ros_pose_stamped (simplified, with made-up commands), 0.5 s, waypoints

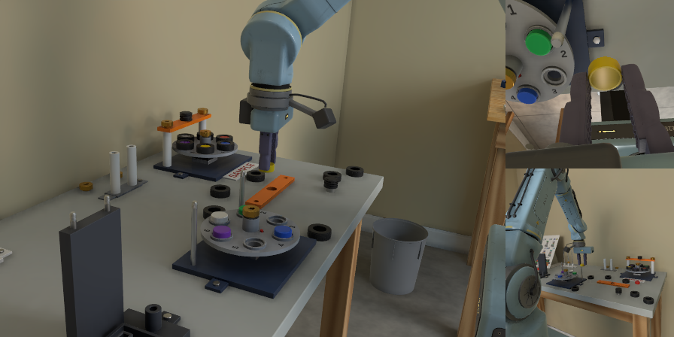R 526 154 118, 1 0 -100, 13 -99 0, 23. Base. Camera 224 867 367, 39 -86 -32, -90 -43 5
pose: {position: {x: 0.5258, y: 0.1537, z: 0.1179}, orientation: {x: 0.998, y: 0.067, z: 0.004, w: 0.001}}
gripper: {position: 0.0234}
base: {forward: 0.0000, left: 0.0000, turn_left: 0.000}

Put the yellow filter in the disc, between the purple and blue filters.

pose: {position: {x: 0.4799, y: 0.2824, z: 0.1183}, orientation: {x: 0.981, y: 0.193, z: 0.004, w: 0.001}}
gripper: {position: 0.0187}
base: {forward: -0.0001, left: 0.0000, turn_left: 0.000}
